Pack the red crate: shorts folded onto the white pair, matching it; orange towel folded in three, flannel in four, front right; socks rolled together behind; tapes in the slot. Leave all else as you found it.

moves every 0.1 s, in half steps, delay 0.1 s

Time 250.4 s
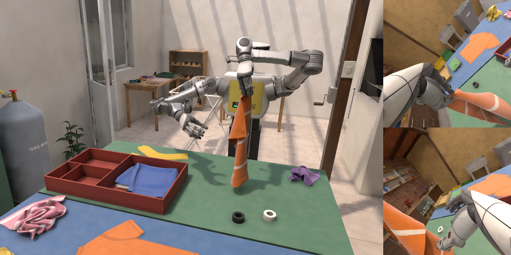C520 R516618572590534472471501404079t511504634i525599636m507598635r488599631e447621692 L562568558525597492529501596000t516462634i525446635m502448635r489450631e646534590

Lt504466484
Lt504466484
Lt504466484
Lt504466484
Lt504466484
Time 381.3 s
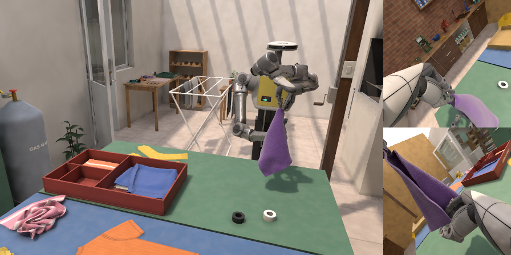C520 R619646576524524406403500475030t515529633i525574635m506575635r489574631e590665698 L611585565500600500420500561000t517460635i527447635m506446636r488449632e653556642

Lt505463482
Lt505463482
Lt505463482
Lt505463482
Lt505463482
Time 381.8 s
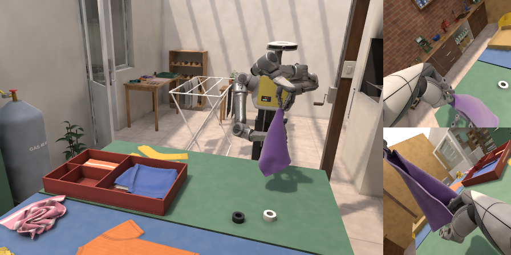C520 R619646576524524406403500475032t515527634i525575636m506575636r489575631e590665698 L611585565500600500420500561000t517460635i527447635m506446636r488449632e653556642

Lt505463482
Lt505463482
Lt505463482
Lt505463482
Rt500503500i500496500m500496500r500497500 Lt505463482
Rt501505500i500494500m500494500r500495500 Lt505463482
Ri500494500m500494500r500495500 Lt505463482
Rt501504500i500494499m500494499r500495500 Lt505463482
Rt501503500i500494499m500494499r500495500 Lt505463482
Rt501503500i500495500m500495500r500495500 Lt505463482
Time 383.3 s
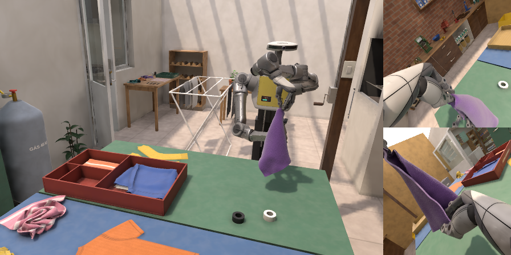C520 R619646576524524406403500475005t516538634i525559635m506559635r489561632e590665698 L611585565500600500420500561000t517460635i527447635m506446636r488449632e653556642

Rt501504500i500495500m500495500r500494500 Lt505463482
Rt501505500i500494500m500494500r500494500 Lt505463482
Rt501506500i499494499 Lt505463482
Rt501509498m500497498 Lt505463482
Rt503523492i496487495m499492495 Lt505463482
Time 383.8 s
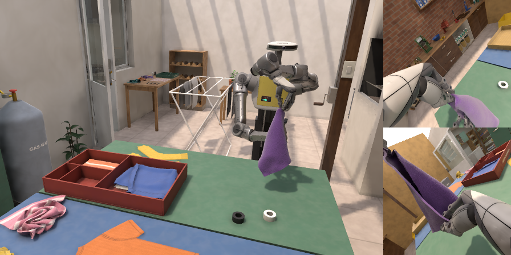C520 R619646576524524406403500475001t516538636i526555636m507555637r489552632e590665698 L611585565500600500420500561000t517460635i527447635m506446636r488449632e653556642

Rt504535484i495480491m499487493 Lt505463482
Rt505538482i494478490m499486493 Lt505463482
Rt505538482 Lt505463482
Rt505537482 Lt505463482
Rt505538482 Lt505463482
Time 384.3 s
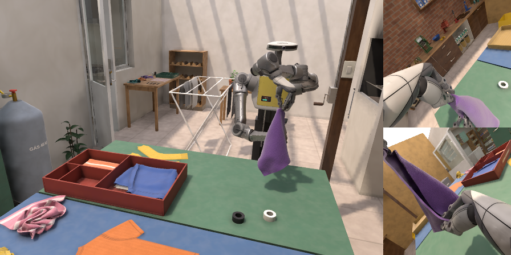C520 R619646576524524406403500475000t517540635i526554636m509554636r489552632e590665698 L611585565500600500420500561000t517460635i527447635m506446636r488449632e653556642

Rt505538482 Lt505463482
Rt505538482m496487493 Lt505463482
Rt505538482 Lt505463482
Rt505538482 Lt505463482
Rt505538482 Lt505463482
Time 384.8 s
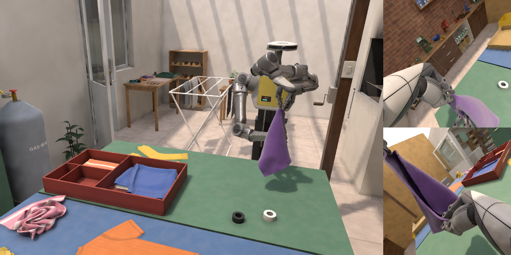C520 R619646576524524406403501475000t517540635i526554636m509554636r489552632e590665698 L611585565500600500420500561000t517460635i527447635m506446636r488449632e653556642

Rt505538482 Lt505463482
Rt505538482 Lt505463482
Rt505538482 Lt505463482
Rt505538482 Lt505463482
Rt505538482 Lt505463482
Rt505538482 Lt505463482
Rt505538482 Lt505463482
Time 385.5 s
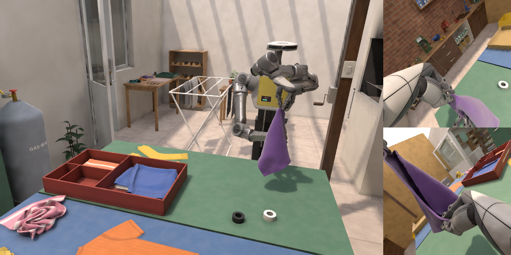C520 R619646576524524406403501475000t517540635i526554636m509554636r489552632e590665698 L611585565500600500420500561000t517460635i527447635m506446636r488449632e653556642

Rt505538482 Lt505463482
Rt505538482 Lt505463482
Rt505538482 Lt505463482
Rt505538482 Lt505463482
Rt505538482 Lt505463482
Rt505538482 Lt505463482
Rt505538482 Lt505463482
Rt505538482 Lt505463482
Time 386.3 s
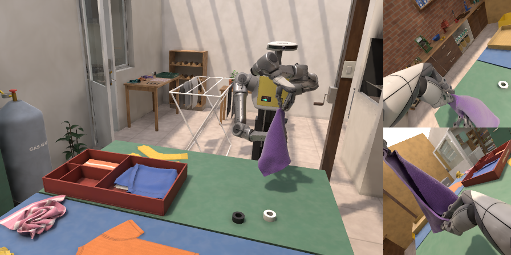C520 R619646576524524406403501475000t517540635i526554636m509554636r489552632e590665698 L611585565500600500420500561000t517460635i527447635m506446636r488449632e653556642

Rt505538482 Lt505463482
Rt505538482 Lt505463482
Rt505538482 Lt505463482
Rt505538482 Lt505463482
Rt505538482 Lt505463482
Rt505538482 Lt505463482
Rt505538482 Lt505463482
Rt505538482 Lt505463482
Rt505538482 Lt505463482
Rt505538482 Lt505463482
Rt505538482 Lt505463482
Rt505538482 Lt505463482
Rt505538482 Lt505463482
Rt505538482 Lt505463482
Rt505538482 Lt505463482
Rt505538482 Lt505463482
Rt505538482 Lt505463482
Rt505538482 Lt505463482
Rt505538482 Lt505463482
Rt505538482 Lt505463482
Rt505538482 Lt505463482
Rt505538482 Lt505463482
Rt505538482 Lt505463482
Rt505538482 Lt505463482
Rt505538482 Lt505463482
Rt505538482 Lt505463482
Rt505538482 Lt505463482
R499496506t505538482 Lt505463482
R499494515504498501500t505538482 L505500505500502502500t505463482
R500492527509498502500t505538482 L507502503t505463482
R500488537513500505500t505538482 L510504500503502503500t505463482
R498482547518500506500t505538482e491502504 L510506498503502505500t505463482
R493476553522500506500t505538482e469492490 L511508496503504505500t505463482
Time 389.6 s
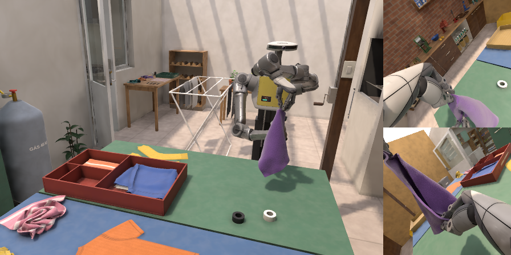C520 R618644582524532408403500475000t517540635i526554636m509554636r489552632e589666701 L611586565498600502421497562000t517460635i527447635m506446636r488449632e655556641

R489472555524500507500t505538482e455480479 L511508496503504505500t505463482
R486468550524500507500t505538482e458474474 L511508496503504505500t505463482
R483464545524498507500t505538482e475478477 L511508496503504505500t505463482
R481460543526494507500t505538482e485480479 L514508497503504505500t505463482
R478454541526492509500t505538482e487478476 L514506497503504505500t505463482
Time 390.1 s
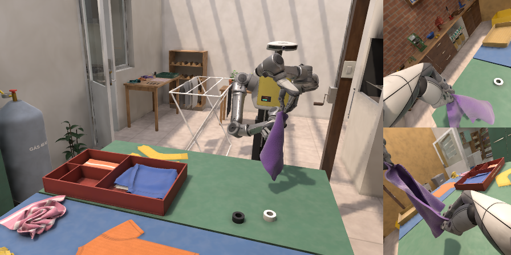C520 R614638596523552418404500473000t517540635i526554636m509554636r489551632e580662696 L613589562494600505424492564000t517460635i527447635m506446636r488449632e660557638

R476450540524490509500t505538482e484474473 L516506497503504505500t505463482
R471452535524488509500t505538482 L515508495505504505500t505463482
R469452529524486509500t505538482 L513508495505506505500t505463482
R467456526522484508500t505538482 L512508497503506505500t505463482
R467462519520484508500t505538482 L512508497503504503500t505463482
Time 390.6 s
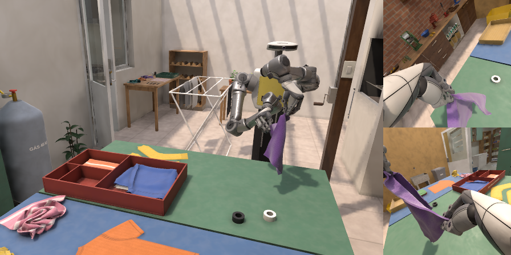C520 R607626605526570434407500463000t517540635i526554636m509554636r489551632e576655690 L616591560490599510427486567000t517460635i527447635m506446636r488449632e665558635

R466466511519486510500t505538482e493474477 L512510497503504503500t505463482
R462468502519484510500t505538482e552496483 L510514498503504503500t505463482
R458472495519482510500t505538482e595504484 L512518497503504505500t505463482
R457478489519482510500t505538482e586492480 L514520497503504505500t505463482
R455480483517482513500t505538482e552478475 L513520495503504503500t505463482
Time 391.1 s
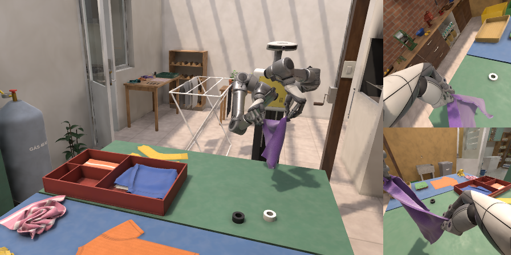C520 R596619607530583452415501448000t517540635i526554636m509554636r489551632e588652684 L618595558487598513431481570000t517460635i527447635m506446636r488449632e669560632

R455482479513482514500t505538482e515470472 L509522496505504503500t505463482
R452484476511480512500t505538482e480468474 L506524499505504503500t505463482
R451486474510480510500t505538482e448468478 L504526499503504503500t505463482
R455490471508480509500t505538482e428470487 L506524499500504502500t505463482
R458494468506478507500t505538482e421472494 L506526499500504502500t505463482
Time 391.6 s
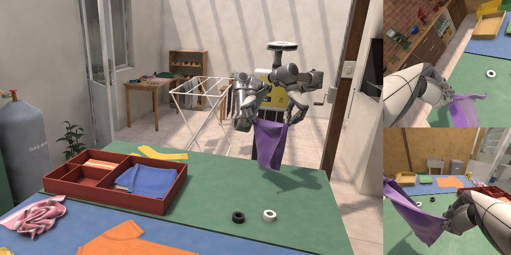C520 R584616601528591469426500433000t517540635i526554636m509554636r489551632e582644678 L619602555484597517434477572000t517460635i527447635m506446636r488449632e672563630

R462496465503476505500t505538482e420470499 L506528499502502502500t505463482
R461498459503476503500t505538482e416466500 L504530499502502502500t505463482
R459500453503476503500t505538482e418462501 L504532499502502502500t505463482
R460502449501476504500t505538482e440462498 L504536499500502502500t505463482
R462504447500476502500t505538482e462464494 L504534499500502502500t505463482
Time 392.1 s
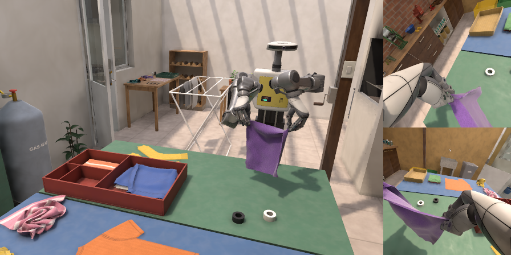C520 R573616590529594481443501418000t517540635i526554636m509554636r489551632e562634677 L620610554484597519436475573000t517460635i527447635m506446636r488449632e673568629

R469506449498478502500t505538482e476468491 L506530499500502502500t505463482
R472506457498484500500t505538482 L506526501t505463482
R481504467498488500500t505538482 L505520503500502500500t505463482
R487504478498492500500t505538482 L503512503t505463482
R494500489496496501500t505538482 Lt505463482
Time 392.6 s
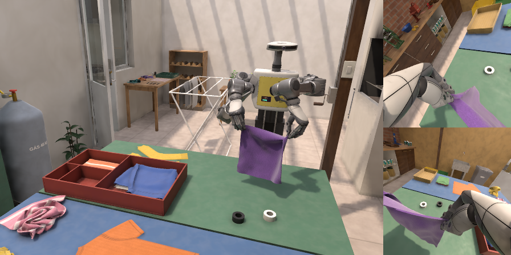C520 R566618578531594487458501409000t517540635i526554636m509554636r489551632e558627675 L620618552483597520437474574000t517460635i527447635m506446636r488449632e674572628

Rt505538482 L503500505t505463482
Rt505538482 Lt505463482
Rt505538482 Lt505463482
Rt505538482 Lt505463482
Rt505538482 Lt505463482
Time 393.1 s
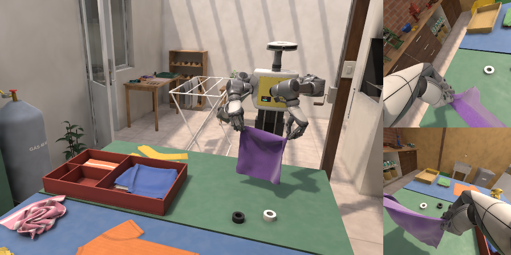C520 R565618577531594486459500409000t517540635i526554636m509554636r489551632e558627675 L620618552483597520437474574000t517460635i527447635m506447636r488449632e674572628

Rt505538482 L506498507t505463482
Rt505538482 L506498509t505463482
Rt505538482 Lt505463482
Rt505538482 Lt505463482
Rt505538482 Lt505463482
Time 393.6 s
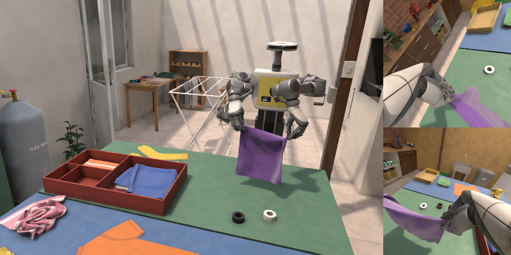C520 R565618577531594486459500409000t517540635i526554636m509554636r489551632e558627675 L620618553483597520437474574000t517460635i527447635m506447636r488449632e675572628

Rt505538482 Lt505463482
Rt505538482 Lt505463482
Rt505538482 L505498505t505463482
Rt505538482 Lt505463482
Rt505538482 Lt505463482
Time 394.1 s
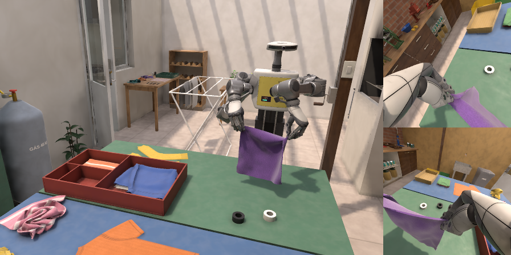C520 R565618577531594486459500409000t517540635i526554636m509554636r489551632e558627675 L620618553483597520437474574000t517460635i527447635m506447636r488449632e675572628

Rt505538482 Lt505463482
Rt505538482 Lt505463482
R501504504t505538482 L503504505t505463482
R501514504t505538482 L503514505500498500500t505463482
R501526504502498500500t505538482 L504526507t505463482
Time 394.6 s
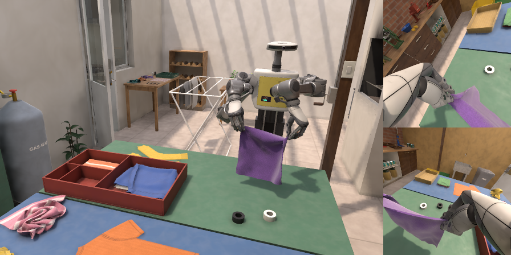C520 R565619577531594486459500409000t517540635i526554636m509554636r489551632e558628676 L620619553483597520437474574000t517460635i527447635m506447636r488449632e675573628

R501534504t505538482 L504534509500496500500t505463482
R501542506t505538482 L507542513t505463482e505522495
R500548510t505538482 L508550517500496500500t505463482e513524495
R501550516500498500500t505538482 L507550523500494502500t505463482
R503548522t505538482 L508548529500494502500t505463482
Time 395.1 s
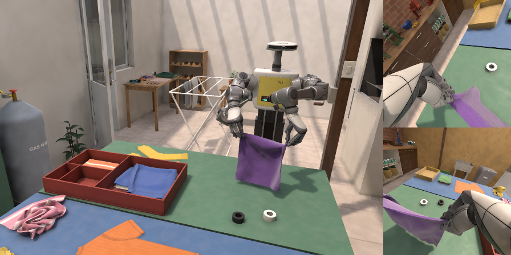C520 R565630578531594487460501408000t517540635i526554636m509554636r489551632e558636681 L621630555483597519435474571000t517460635i527447635m506446636r488449632e681579626

R503546532500498500500t505538482 L510544537500496500500t505463482
R504544540500496500500t505538482 L509544543500496500500t505463482
R506542546t505538482 L508542547500496500500t505462482
R506542548500498500500t505538482 L507542550502496500500t505462482
R504542548500498500500t505538482 L507542552502496500500t505462482
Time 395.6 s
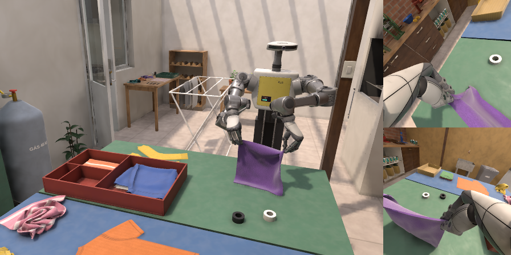C520 R566643588531594487462500408000t517540635i526554636m509554636r489551632e558648691 L622643565481597518432474568000t517460635i527447635m506446636r488449632e691586623

R504542548t505538482 L507540550500496500500t505462482e520522498
R506542548502498500500t505538482 L508542547t505462482
R505542544502496500500t505538482 L508542547502498500500t505462482
R505542542t505538482 L508544545502496500500t505462482
R504542540t505538482 L507542543t505462482
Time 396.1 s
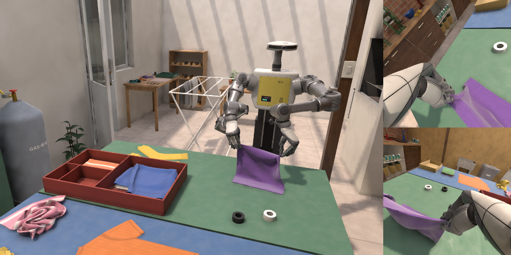C520 R567655600531594488464500407000t517540635i526554636m509554636r489551632e558659703 L624655578481597517430474566000t517460635i527447635m506446636r488449632e698592623

R504542540500498498500t505538482 L507542543t505462482
R504542540t505538482 L507542543502498500500t505463482
R504542540500498500500t505538482 L505542544t505462482
R505542542t505538482 L505544544500498500500t505462482e505526503
R503542542502496500500t505538482 L507542543t505462482e507522503
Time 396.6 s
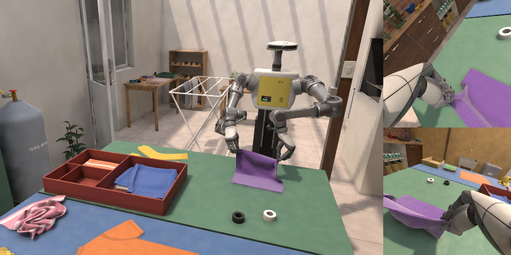C520 R568667610532594488465500406000t517540635i526554636m509554636r489551632e560668716 L625667589481597517428474565000t517460635i527447635m506446636r488449632e701600623

R503542540t505538482 L508542545t505463482
R503540540500498500500t505538482 L505540544t505463482
R503540542500498500500t505538482 L505540544t505462482
R503540542500496500500t505538482 L506540546t505462482
R501540543500494502500t505538482 L504540548t505462482
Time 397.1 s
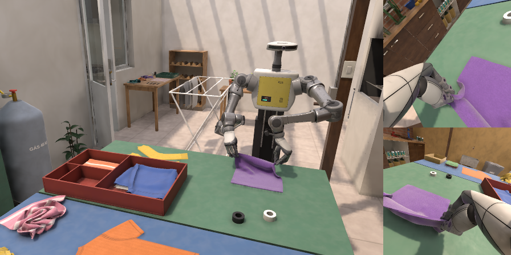C520 R569678621532594489467500406000t517540635i526554636m509554636r489551632e561674729 L626678601481597517428474565000t517460635i527448635m506446636r488449632e704607625

R501540543t505538482 L504540548t505462482
R501538543502498502500t505538482 L506538546t505462482
R503530540502498502500t505538482 L507534543t505462482
R504524536500498502500t505538482 L506528540t505462482e501518506
R504518530500498502500t505538482 L507520531t505462482e499512504
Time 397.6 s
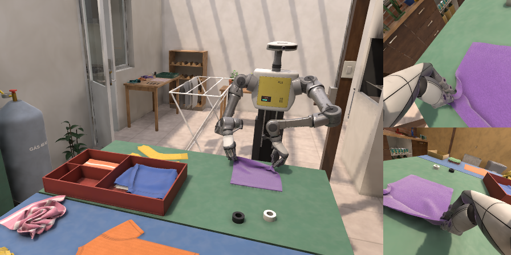C520 R569688632531595491470500405000t517540635i526554636m509554636r489551632e563678742 L627689613480597517428474565000t517460635i527448635m506446636r488449632e705615627

R505512523500500502500t505538482 L505514523t505462482e501510504
R503506516500500502500t505538482 L503508516t505462482e500508502
Rt505538482 L504502507t505462482e498502500
Rt505538482 Lt505462482
Rt505538482 Lt505462482
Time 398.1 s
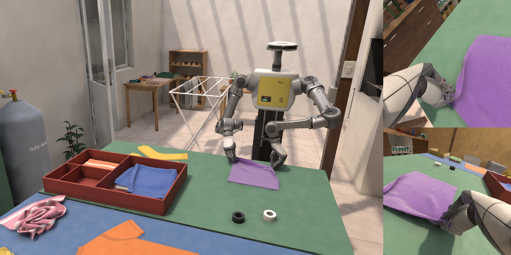C520 R570691636530595491470500405000t517540635i526554636m509554636r489551632e563678745 L628692617480597517428474564000t517460635i527448635m506446636r488449632e705616627

Rt505538482 Lt505462482
Rt505538482 Lt505462482
Rt505538482 Lt505462482
Rt505538482 Lt505462482
Rt505538482 Lt505462482
Rt505538482 Lt505462482
Rt505538482 Lt505462482
Rt505538482 Lt505462482
Rt505538482 Lt505462482
Rt505538482 Lt505462482
Rt505538482 Lt505462482
Rt505538482 Lt505462482
Rt505538482 Lt505462482
Rt505538482 Lt505462482
Rt505538482 Lt505462482
Rt505538482 Lt505462482
Rt505538482 Lt505462482
Rt505538482 Lt505462482
Rt505538482 Lt505462482
Rt505538482 Lt505462482
Rt505538482 Lt505462482
Rt505538482 Lt505462482
Rt505538482 Lt505462482
Rt505538482 Lt505462482
Rt505538482 Lt505462482
Rt505538482 Lt505462482
Rt505538482 Lt505462482
Rt505538482 Lt505462482
Rt505538482 Lt505462482
Rt505538482 Lt505462482
Rt505538482 Lt505462482
Rt505538482 Lt505462482
Rt505538482 Lt505462482
R502498502t505538482 L502498502500498500500t505462482
R505498503t505538482 L507500503502498502500t505462482
R509500506500500502500t505538482 L511500506502498502500t505462482
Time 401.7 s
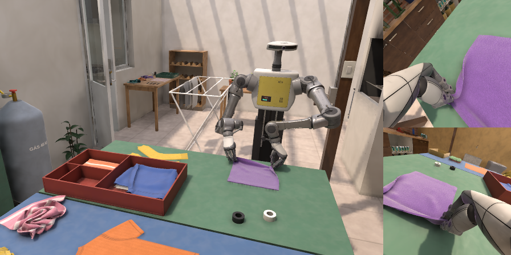C520 R570691636530595491470500405000t517540635i526554636m509554636r489551632e564679745 L628692617480596517428473564000t517460635i527448635m506446636r488449632e705616627

R514500507t505538482 L516500507502498502500t505462482
R516498509501500504500t505538482 L518500508503496503500t505462482
R518498508t505538482 L518502508503496503500t505462482
R516500509501500504500t505538482 L516502507503496503500t505462482
R512500508t505538482 L514502507t505463482
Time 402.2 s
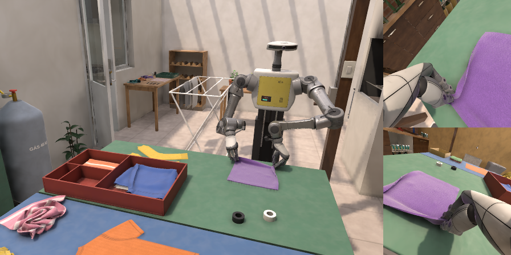C520 R574691638527596491470500405000t517540635i526554636m509554636r489551632e566679746 L632692619477595519426470561000t517460635i527448635m506446636r488449632e710617628

R509500504t505538482 L509500506502498502500t505463482
R505500503t505538482 Lt505462482
Rt505538482 L502498502t505462482
Rt505538482 Lt505463482
Rt505538482 Lt505463482
Rt505538482 Lt505462482
Rt505538482 Lt505462482
Rt505538482 Lt505464483i493518491m500511493
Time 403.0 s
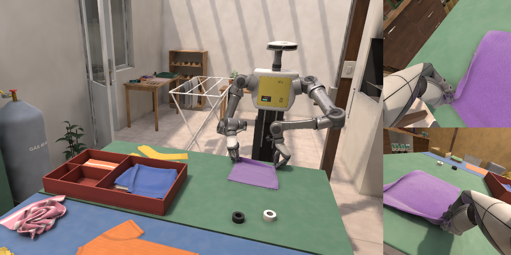C520 R575692638526596492470500405000t517540635i526554636m509554636r489551632e567680747 L633693620476595520426469560000t517460635i527448635m506446636r488449632e712617628

Rt505538482 Lt503475490i496509496m500505496r500496500
Rt505538482 L502498500t501489497i498500500m499500498r500495500
Rt505538482 L504496499t500500499i499491501m499494499r500492500
Rt505538482 L506496499500502500500t501497499i498497499m499498499r500496500
Rt505538482 L506496499t500500499i498495498m499496499r500495500
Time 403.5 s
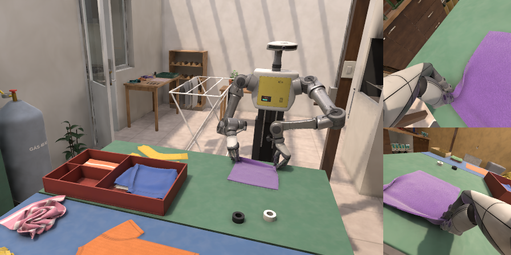C520 R575692638527596492470500405000t517540635i526554636m509554636r489551632e567680747 L633692619476595520427469560003t517460635i525441637m507441635r488442631e713617628

Rt505538482 L506496499t500497500i499495499m499498500r500498500
Rt505538482 L504494499t500501499i500494497m500495500r500495500
Rt505538482 L504496499i500497498m500497500r500497500
Rt505538482 Lt499505499i500496500m500495500r500494500
Rt505538482 L502498502t499508500i500494502m500493500r500492500
